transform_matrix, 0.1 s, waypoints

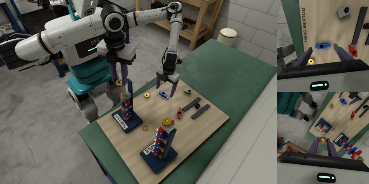R 428 -59 355, 0 0 -100, 89 45 0, 33. L 437 258 59, 0 0 -100, 99 13 0, 96. Base. Camera 832 -311 835, -49 43 -76, 66 76 1
right matrix: -0.453 0.891 0.001 0.428 0.891 0.453 -0.002 -0.059 -0.002 0.000 -1.000 0.355; gripper: 0.033
left matrix: -0.131 0.991 0.005 0.437 0.991 0.131 -0.002 0.258 -0.003 0.004 -1.000 0.059; gripper: 0.096
base: 0.000 0.000 0.000

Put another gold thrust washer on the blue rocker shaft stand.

right matrix: -0.459 0.889 0.001 0.419 0.889 0.459 -0.001 -0.038 -0.002 0.000 -1.000 0.343; gripper: 0.000
left matrix: -0.123 0.992 0.006 0.437 0.992 0.123 -0.002 0.258 -0.003 0.005 -1.000 0.059
